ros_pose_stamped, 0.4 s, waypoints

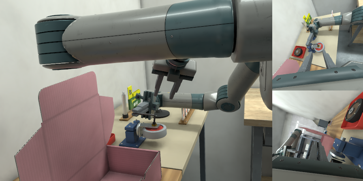R 587 -216 146, 5 100 8, 17 7 -98, 6. L 433 -131 255, 42 -52 -75, -90 -35 -27, 44. Base. Camera 170 715 494, 39 -89 -24, -92 -38 -8
right_pose: {position: {x: 0.5874, y: -0.2162, z: 0.1462}, orientation: {x: -0.678, y: -0.038, z: -0.078, w: 0.729}}
right_gripper: {position: 0.0056}
left_pose: {position: {x: 0.4335, y: -0.1308, z: 0.2555}, orientation: {x: 0.744, y: -0.565, z: 0.346, w: 0.084}}
left_gripper: {position: 0.0443}
base: {forward: 0.0000, left: 0.0000, turn_left: 0.000}

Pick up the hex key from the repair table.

right_pose: {position: {x: 0.5930, y: -0.2139, z: 0.1282}, orientation: {x: -0.709, y: 0.024, z: -0.017, w: 0.705}}
right_gripper: {position: 0.0000}
left_pose: {position: {x: 0.4325, y: -0.1309, z: 0.2552}, orientation: {x: 0.746, y: -0.567, z: 0.340, w: 0.081}}
